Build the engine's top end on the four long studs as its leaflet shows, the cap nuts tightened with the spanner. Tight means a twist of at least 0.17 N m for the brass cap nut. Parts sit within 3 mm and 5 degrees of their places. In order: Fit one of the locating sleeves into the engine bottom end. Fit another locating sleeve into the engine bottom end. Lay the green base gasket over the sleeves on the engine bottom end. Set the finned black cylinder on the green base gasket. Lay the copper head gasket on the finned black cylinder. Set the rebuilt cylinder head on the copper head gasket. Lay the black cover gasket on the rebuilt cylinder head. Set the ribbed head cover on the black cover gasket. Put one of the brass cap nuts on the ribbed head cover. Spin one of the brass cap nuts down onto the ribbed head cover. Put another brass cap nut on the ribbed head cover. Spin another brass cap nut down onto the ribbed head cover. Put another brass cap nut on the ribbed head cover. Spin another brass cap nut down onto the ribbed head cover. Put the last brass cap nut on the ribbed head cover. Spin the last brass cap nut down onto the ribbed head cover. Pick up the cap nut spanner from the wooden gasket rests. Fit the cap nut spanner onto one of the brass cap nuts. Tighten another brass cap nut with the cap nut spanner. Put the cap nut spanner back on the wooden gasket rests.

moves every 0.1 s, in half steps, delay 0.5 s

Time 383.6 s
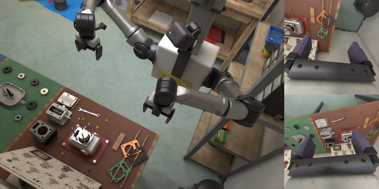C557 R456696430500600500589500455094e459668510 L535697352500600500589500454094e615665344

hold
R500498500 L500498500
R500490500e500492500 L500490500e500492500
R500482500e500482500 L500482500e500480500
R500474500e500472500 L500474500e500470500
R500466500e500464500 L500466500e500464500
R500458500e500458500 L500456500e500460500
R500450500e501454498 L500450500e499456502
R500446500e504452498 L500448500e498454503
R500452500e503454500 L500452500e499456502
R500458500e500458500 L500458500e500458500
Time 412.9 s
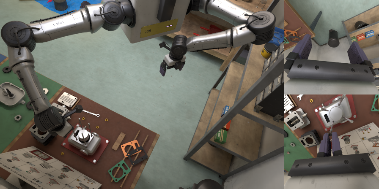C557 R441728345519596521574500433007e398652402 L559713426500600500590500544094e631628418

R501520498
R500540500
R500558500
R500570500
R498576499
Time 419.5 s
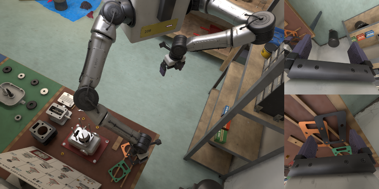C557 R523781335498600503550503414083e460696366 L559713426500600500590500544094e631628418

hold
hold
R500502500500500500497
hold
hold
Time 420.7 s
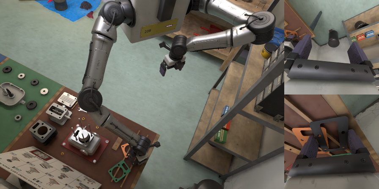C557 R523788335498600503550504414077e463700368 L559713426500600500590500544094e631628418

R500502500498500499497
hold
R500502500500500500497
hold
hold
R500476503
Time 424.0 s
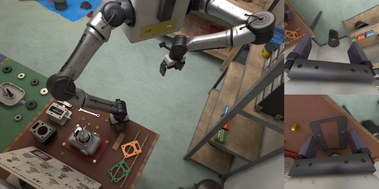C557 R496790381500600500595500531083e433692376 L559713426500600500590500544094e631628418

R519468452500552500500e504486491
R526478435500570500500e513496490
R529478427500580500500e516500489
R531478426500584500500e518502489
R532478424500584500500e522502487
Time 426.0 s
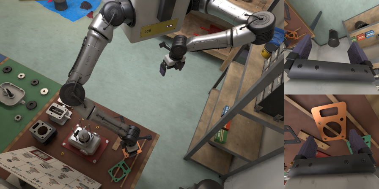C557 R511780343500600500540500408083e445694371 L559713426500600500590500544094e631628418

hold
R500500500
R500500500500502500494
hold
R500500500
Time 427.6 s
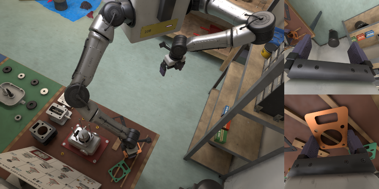C557 R512788342500600500538500407073e449698371 L559713426500600500590500544094e631628418

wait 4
R501476498500498500500
R500454497500494500500
R501450488500472500500
R505462484500448500500
R510480480500432500500e512478484
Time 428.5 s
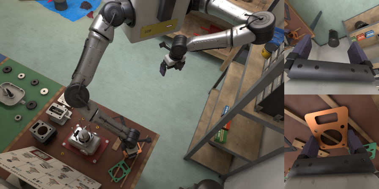C557 R512788342500600500538500407073e449698371 L559713426500600500590500544094e631628418

R510500477500428500500e522486484
R507524478502436501500
R505540484500450500500
R505542494500472500500
R501534498
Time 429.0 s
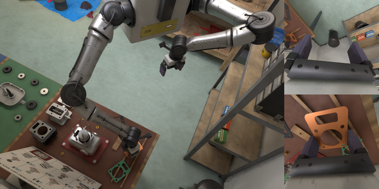C557 R513778339500600500566499425073e447692368 L559713426500600500590500544094e631628418

R500520500500498500500
hold
R500500500
hold
R500500500500500500510
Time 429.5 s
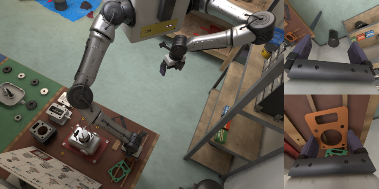C557 R514787336500600500589500454073e454695368 L559713426500600500590500544094e631628418

hold
hold
hold
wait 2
R500496500
R500476500
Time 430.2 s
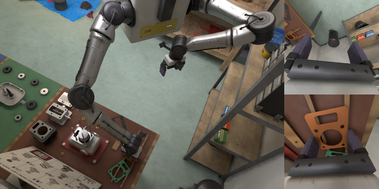C557 R514788336500600500589500455080e454695368 L559713426500600500590500544094e631628418

R496456495500504500494
R477448478500520500500
R457452461500538500500
R441460449500550500494e466470499
R441472446500552500494
R457498461500538500494
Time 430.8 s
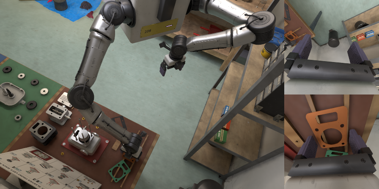C557 R514785336500600500589500455083e452693367 L559713426500600500590500544094e631628418

R479520482500520500494
R495522496500506500494
R498510499500502500494
R498500499500500500494
R500500500500500500494
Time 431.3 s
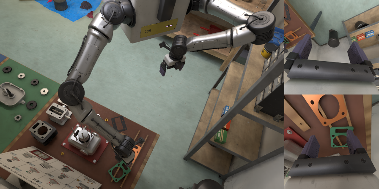C557 R501774325500600500566500425067e445688368 L559713426499600500590501544094e631628418

R500500500500500500494
R500500500500500500494
R500500500500500500494
R500500500500500500494
R500500500500500500494
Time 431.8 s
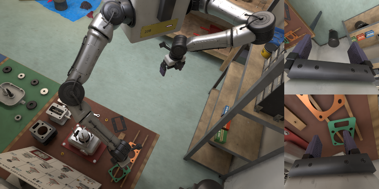C557 R500778323500600500562500422053e446689368 L559713426500600500590500544094e631628418

R500500500500500500494
R500500500500500500494
R500500500500500500494
R500500500500500500494
R500500500500500500494
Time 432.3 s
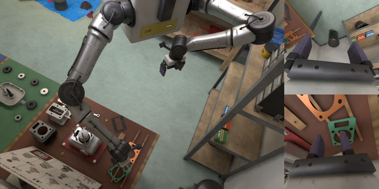C557 R500778323500600500562500422037e446689368 L559713426500600500590500544094e631628418

R500500500500500500494
R500500500500500500494
R500500500500500500494
R500500500500500500494
R500500500500500500495
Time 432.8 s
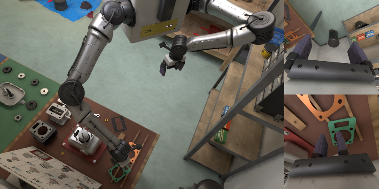C557 R500778323500600500562500422023e446689368 L559713426500600500590500544094e631628418

R500500500500500500496
R500500500500500500497
R500506500
R500524500
R500540500499498502500
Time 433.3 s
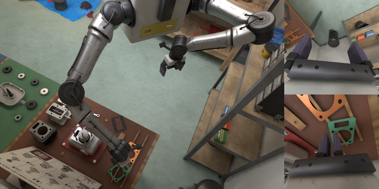C557 R500778323500600500562500422007e446689368 L559713426500600500590500544094e631628418

R502538501
R502530501
R498524499
R500520500
R500512500
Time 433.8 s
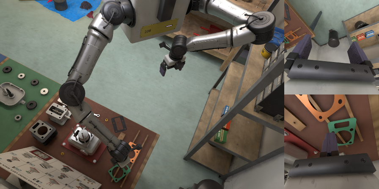C557 R500781323500600500562500422000e448692368 L559713426500600500590500544094e631628418

R502506501
R506506505
R508506509
R508506509
R507500508500500500522
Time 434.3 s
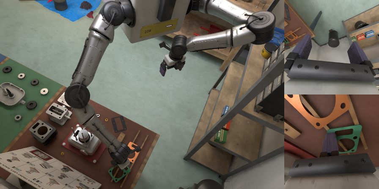C557 R500788323500600500563500422000e451695369 L559713426500600500590500544094e631628418

R504478505
R500454503e479470492
R497444498
R498454499
R502478501
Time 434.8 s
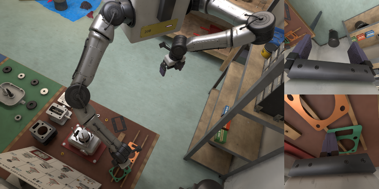C557 R501788324500600500563500422000e451695369 L559713426500600500590500544094e631628418

R502494501
hold
hold
R502478501
R507458508500494500540
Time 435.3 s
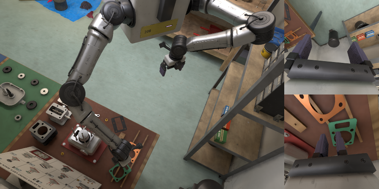C557 R501777324500600499563500422022e446689368 L559713426499600500590500544094e631628418

R527464528500476500540
R551488553500456500540
R564518565501448498540
R557536560503452500540e538520493
R536544539502468501537
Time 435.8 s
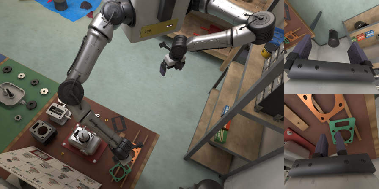C557 R502773325500600499564500423022e444687367 L559713426500600500590500544094e631628418

R518538516500484500500
R504526505
hold
hold
hold
